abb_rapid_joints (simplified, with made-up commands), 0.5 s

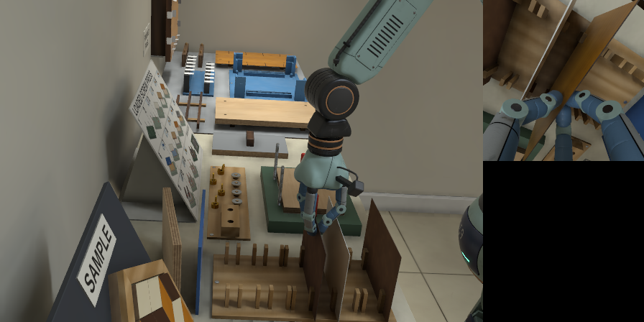R joints -20 29 114 -2 33 13, 422 152 133, -1 0 -100, 99 15 -1, 4, tips 0 -9 147, 8 5 148, -10 6 147. Torso joints 321. Base. Camera 473 1139 671, 9 -91 -40, -99 -12 7
MoveAbsJ [-19.6,29.4,114.0,-2.1,33.2,12.8], v10, fine, tool0;
g_MoveTo 4.0;
Set_thumb [0.0,-9.4,147.5];
Set_index [7.5,5.2,148.0];
Set_middle [-9.8,5.8,147.0];
Set_torso [321.2];
Set_base [0.0,0.0,0.0];

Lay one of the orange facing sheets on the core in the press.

MoveAbsJ [-19.6,27.4,113.9,-2.0,35.3,12.7], v40, fine, tool0;
g_MoveTo 10.5;
Set_thumb [0.0,10.9,137.2];
Set_index [-13.0,-7.7,130.9];
Set_middle [11.5,-6.6,132.2];
